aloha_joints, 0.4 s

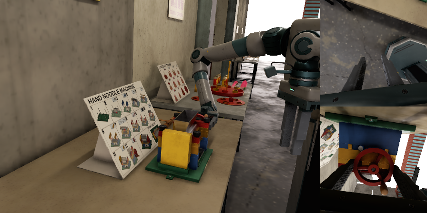R joints 59 67 -125 119 80 52 149, 474 -221 110, 71 71 -1, -71 71 1, 97. L joints 90 53 -91 126 -90 89 -125, 484 247 214, 0 0 -100, -32 -95 0, 40. Torso joints 760. Base. Camera 1063 685 483, -39 -88 -27, -92 40 5
[1.573, 0.926, -1.582, 2.206, -1.578, 1.560, -2.189, 0.31, 1.038, 1.168, -2.189, 2.069, 1.401, 0.902, 2.607, 0.76, 0.760, 0.000, 0.000, 0.000]

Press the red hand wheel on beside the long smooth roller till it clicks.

[1.570, 0.927, -1.583, 2.199, -1.579, 1.559, -2.197, 0.31, 1.045, 1.143, -2.171, 2.066, 1.443, 0.881, 2.580, 0.68, 0.760, 0.000, 0.000, 0.000]
